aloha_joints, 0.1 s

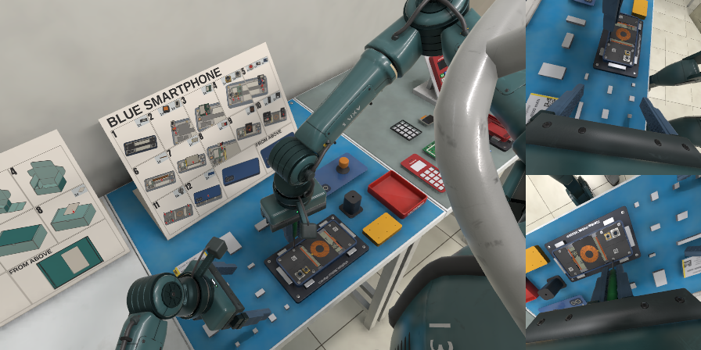R joints 102 33 -124 112 -91 61 100, 398 -135 888, 0 0 -100, 41 91 0, 12. L joints 50 33 -69 98 89 -65 -53, 402 8 866, -16 -62 -76, -97 25 0, 100. Torso joints 421. Base. Camera 151 191 1525, 46 -48 -75, -77 -64 -7
[0.878, 0.581, -1.204, 1.709, 1.547, -1.129, -0.925, 0.91, 1.788, 0.577, -2.169, 1.960, -1.581, 1.063, 1.752, 0.11, 0.421, 0.000, 0.000, 0.000]

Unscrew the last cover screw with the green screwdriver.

[0.878, 0.580, -1.204, 1.709, 1.547, -1.129, -0.926, 0.91, 1.780, 0.580, -2.160, 1.959, -1.584, 1.071, 2.279, 0.00, 0.421, 0.000, 0.000, 0.000]
